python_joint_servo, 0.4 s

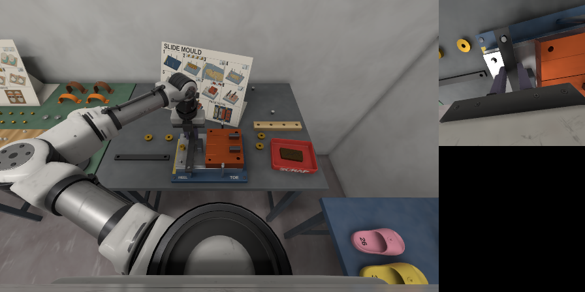R joints -71 94 94 115 -92 -85 136, 673 107 78, 1 1 -100, 0 -100 -1, 24. Torso joints 650. Base. Head 0 54. Camera 243 0 611, 58 0 -81, 0 -100 0
arm.servo_j([-1.243, 1.643, 1.640, 2.012, -1.598, -1.477, 2.375])
arm.gripper.move(0.024)
torso.move(0.650)
base.move(0.000, 0.000, 0.000)
head.move(0.001, 0.949)

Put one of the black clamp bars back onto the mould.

arm.servo_j([-1.236, 1.638, 1.646, 2.007, -1.596, -1.479, 2.374])
arm.gripper.move(0.000)
head.move(-0.001, 0.948)
